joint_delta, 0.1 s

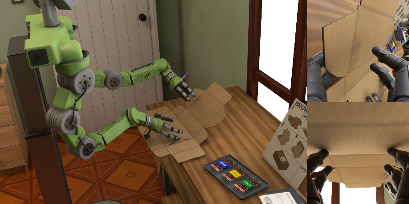R joints -33 -36 43 88 -21 -54 -33, 518 -37 811, 85 6 -52, -6 100 0, 106, tips 18 -61 146, 18 61 146, -18 60 146, -18 -60 147. L joints 12 12 48 35 85 -95 96, 671 109 883, 38 -76 -53, -32 -65 69, 51, tips 18 33 147, 18 -34 147, -18 -35 147, -18 33 147. Torso joints 662. Base. Camera 39 -1624 1842, 21 86 -46, 96 -28 -8

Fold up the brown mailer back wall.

R500504497493499497505498t502501500i500500500m500500500r500499500 L505473525528520446455498t500500500i500502500m500506499r500500500 B500500500
